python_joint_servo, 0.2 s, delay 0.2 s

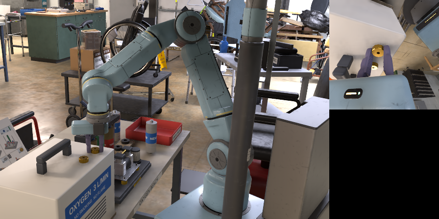R joints 8 24 63 117 -44 65 -89, 360 269 261, -1 0 -100, -63 -77 1, 25. Torso joints 497. Base. Camera -419 925 735, 59 -74 -32, -77 -64 4
arm.servo_j([0.137, 0.422, 1.104, 2.038, -0.761, 1.129, -1.559])
arm.gripper.move(0.025)
torso.move(0.497)
base.move(0.000, 0.000, 0.000)

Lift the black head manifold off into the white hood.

arm.gripper.move(0.057)
